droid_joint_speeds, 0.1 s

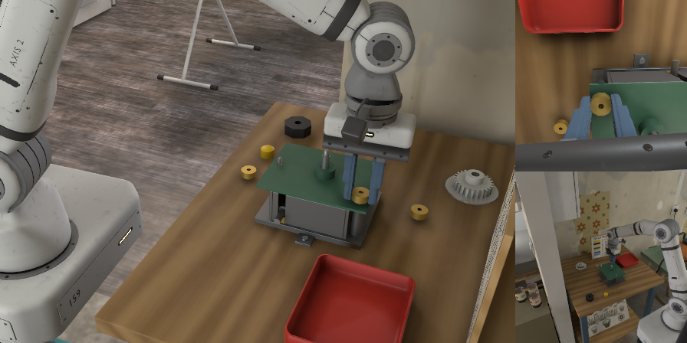R joints -13 21 97 0 61 -78, 572 115 945, 0 0 -100, -100 0 0, 23. Torso joints 385. Base. Camera 641 -534 1412, -27 78 -56, 95 33 0

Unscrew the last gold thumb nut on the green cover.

[-0.01, 0.03, -0.05, -0.02, 0.06, -2.14, 1.00, 0.000, 0.000, 0.000, 0.00]
